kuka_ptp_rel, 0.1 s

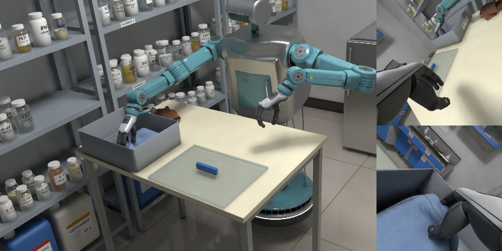R joints 92 9 -52 18 57 -45 -7, 805 -227 61, 14 3 -99, 98 16 14, 40, tips 14 19 124, 21 75 126, 4 72 125. L joints 59 78 -38 133 78 -62 17, 457 258 132, 7 -5 -100, -81 58 -8, 33, tips 15 -23 125, 21 -71 126, 4 -71 126. Torso joints 200. Base. Camera 1858 1116 953, -66 -61 -44, -63 76 -12

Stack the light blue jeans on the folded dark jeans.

R: PTP_REL {A1 0.14, A2 0.04, A3 0.01, A4 0.10, A5 -0.03, A6 -0.20, A7 0.08}
R: GRIP(24.3)
R: SET_thumb({thumb_x 0.8, thumb_y 5.3, thumb_z -0.8})
R: SET_index({index_x 0.0, index_y -2.9, index_z -0.2})
R: SET_middle({middle_x 0.0, middle_y -1.9, middle_z -0.1})
L: PTP_REL {A1 0.03, A2 -0.07, A3 -0.01, A4 -0.01, A5 -0.04, A6 -0.07, A7 0.03}
